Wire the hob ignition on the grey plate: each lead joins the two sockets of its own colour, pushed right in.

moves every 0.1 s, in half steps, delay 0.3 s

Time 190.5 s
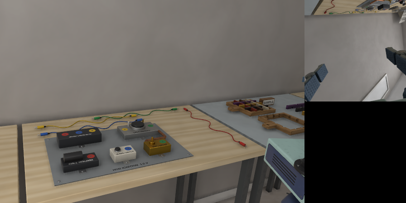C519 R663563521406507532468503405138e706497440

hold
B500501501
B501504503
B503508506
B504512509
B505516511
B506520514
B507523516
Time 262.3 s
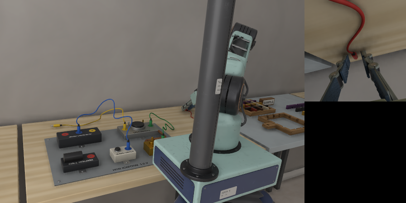C519 R555629611465563569411500454032e584521503

R500510500499500498490
R506510501499502498478
hold
hold
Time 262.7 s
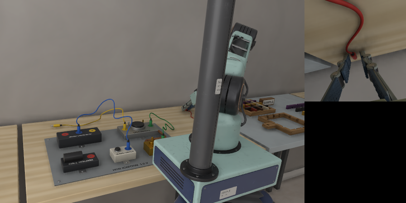C519 R555629610464563569411500454022e584521503

hold
hold
R506506501
R506502501
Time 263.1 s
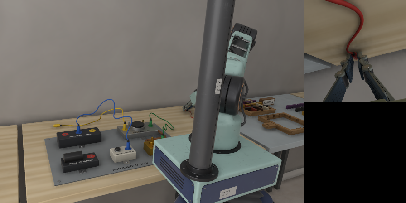C519 R555629611464563569411500454012e584521503

R506492501497500497500
R501468502500498497500
R498440501502494496500
R498414501505490493500
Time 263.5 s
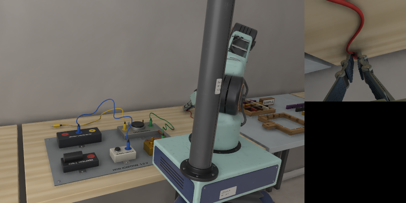C519 R555629611465563569411500454011e584521503

R499394506510486490500
R498384507510484487500
R496384508512482486500
R498386510512480486500
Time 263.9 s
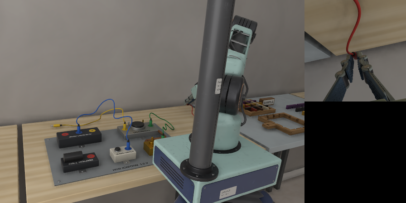C519 R556617611464563569413504451011e581513500

R499382511513480484500
R498382510515478483500
R496384511515478483500
R495388509515476483500
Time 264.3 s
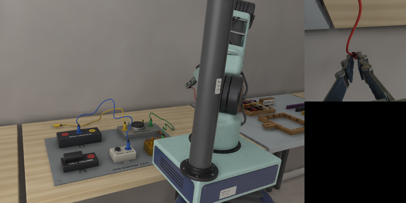C519 R555592612462561569422518441011e574499493

R489388509516474482500
R482386507518474481500
R470388501518474481500
R453398492518472478500
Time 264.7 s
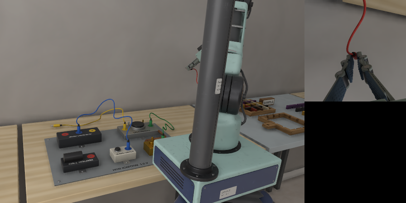C519 R554567614458559568436534431011e569491487

R437410482518472478500
R418430468518472478500
R408452459518470478500
R401472454520470477500
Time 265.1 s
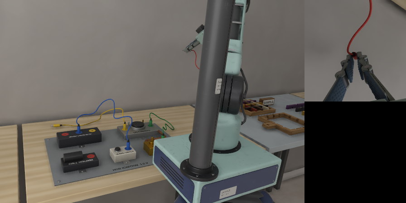C519 R548543614453558567458552426011e566485483

R396484450520468477500
R395494449520468477500
R397502449520468477500
R396508447520468477500
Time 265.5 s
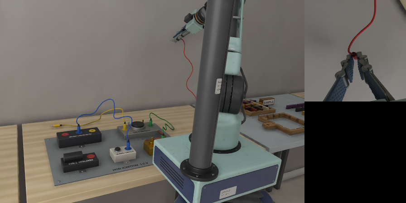C519 R529532606449557565485568428011e560478474

R399512448518468475500
R398516446518466475500
R398518446521466475500
R399520448521468475500
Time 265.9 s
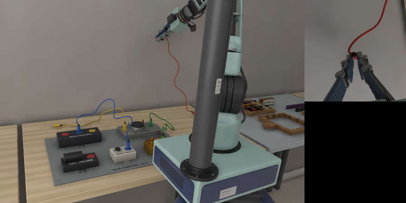C519 R506532594444556561514579440011e555473467

R401522446520468474500
R402524445518468475500
R401526444520468477500
R404528444520468477500
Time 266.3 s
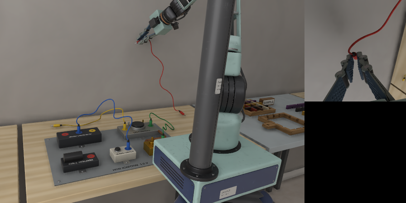C519 R484536583441558556542581460011e550472463

R402530442521468475500
R406532440521468475500
R409534437520470477500
R413534434518470478500
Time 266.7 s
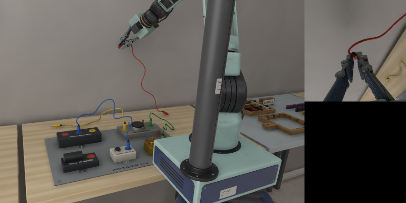C519 R462541570439562550564575485011e544471462

R414536428518470478500
R420538426518472478500
R425540422518472478500
R435540416518472478500
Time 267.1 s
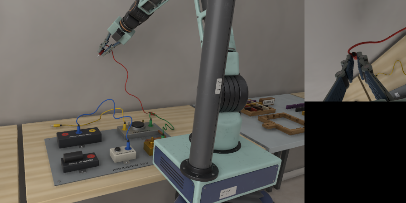C519 R442549557440565546577562512011e536472461

R443542410518474478500
R455544403517474479500
R467548398515474480500
R481552400515476480500
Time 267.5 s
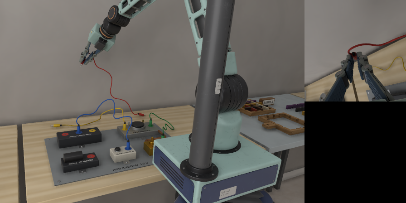C519 R426558540442569542581545537011e526473457

R491556402513478482500
R499564406513478482500
R504574409515478483500
R509584418513480484500
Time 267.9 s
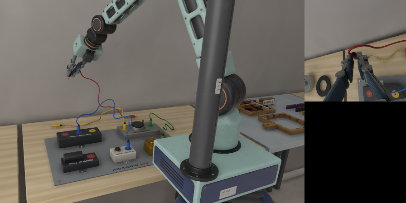C519 R418568518445573540577527557011e518472447

R512592429512482486500
R513596443510484487500
R512594457508486488500
R507580471507490492500
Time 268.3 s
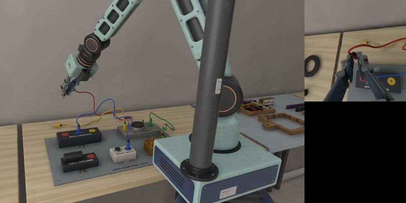C519 R419584499447575539570512571011e510474435

R505558483503494495500
R504534492
R502518496502498499500e484512490
R502508499e491508489
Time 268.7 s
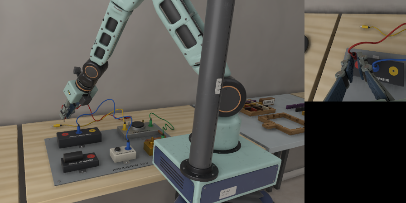C519 R422604489450577539562501578011e498481426

hold
R500500500
hold
hold
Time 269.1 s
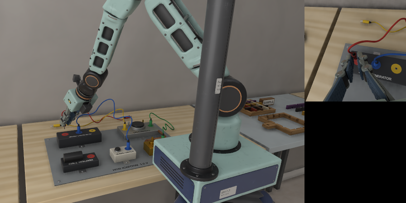C519 R422609488450577539561499579011e494484424

R500504500
R502508499
R502514499
R502516499
R500516500
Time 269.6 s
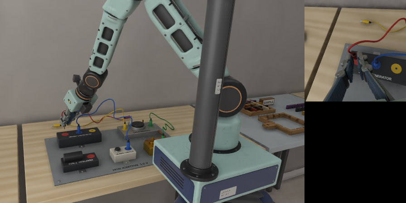C519 R422609488450577539561499579011e493484424

R500516500
R500518500
R500518500
R500516500
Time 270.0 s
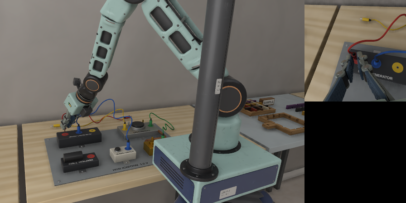C519 R422612488450577539561499579011e491486424

R500518500
hold
hold
hold
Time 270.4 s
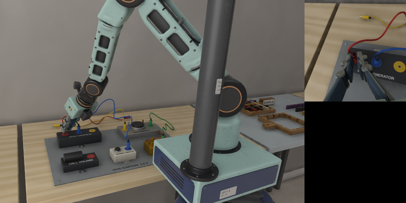C519 R422615488450577539561500579011e489488424

R499516498
R499520498
R500524497499500496500
R502526499
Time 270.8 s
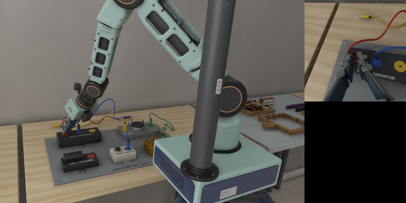C519 R422616488449577540561500579011e488489424

R502528499
R502530499
R502532499495500494500
R503536497
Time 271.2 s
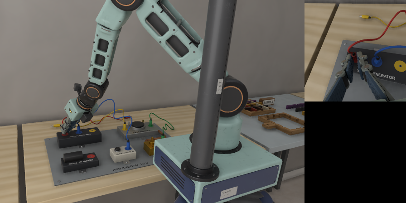C519 R423617488449576541562499579011e487490422

R503538497
R505540496
R505538496
R505538496
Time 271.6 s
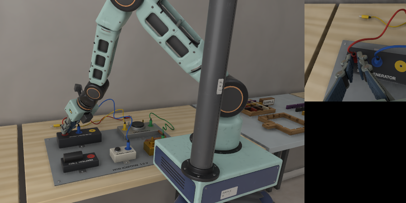C519 R422617488448575541562500579011e486491423

R505538496494498489500
R505536496
R503528497495500491500
R502518496497500493500
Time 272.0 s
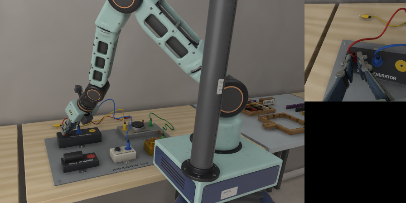C519 R422618488448575541562500579011e486492422

R500510497
R500502500
R500500500499498498500
hold
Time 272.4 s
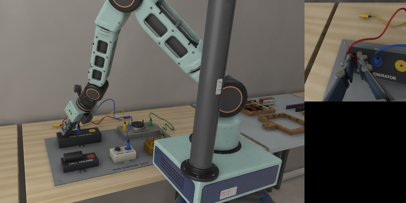C519 R422618488449576541562499579011e486491422

R499500498500500500500
hold
hold
R500502500500500500521
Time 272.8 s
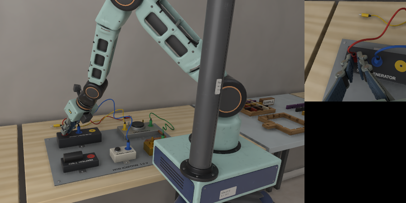C519 R422618488450577540561499579011e487490424

hold
hold
R500500500
hold
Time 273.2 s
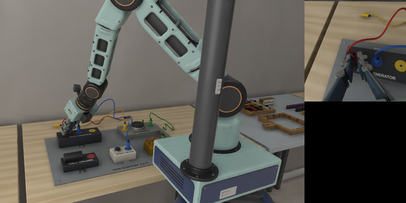C519 R422618488450577540562499579015e487490423

hold
R502500499
R503494497
R505484496
R509464492
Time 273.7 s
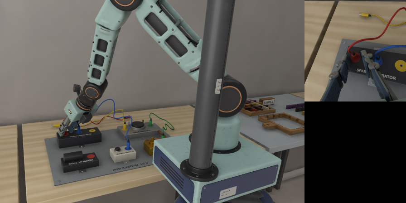C519 R422618488450577540562499579032e487490423

R515440490500498497500
R521416494498494488500
R523404500497490480500
R524402514499484473500
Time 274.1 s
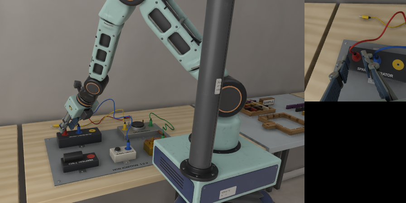C519 R424612487450577540561499579032e490487423

R527404530499482467500
R531414555498478463500
R536432574497476458500
R539454590496472454500
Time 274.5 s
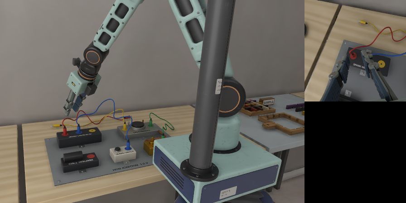C519 R429592488460585535553490584032e510474429

R538474595497472451500
R541488603497470448500
R541498605499470447500
R541506605499470447500
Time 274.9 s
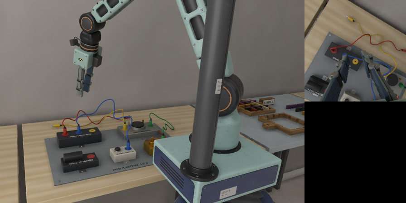C519 R437578504483594528530478593032e517472442

R540512604500468446500
R541520603500468446500
R543528599500470449500
R542542594500470449500
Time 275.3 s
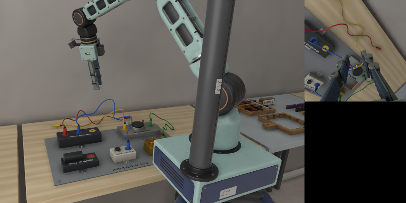C519 R446577527515596525498475597032e504483457

R542556587500472452500
R540570576501474456500
R540580563501476460500
R536590548502478465500
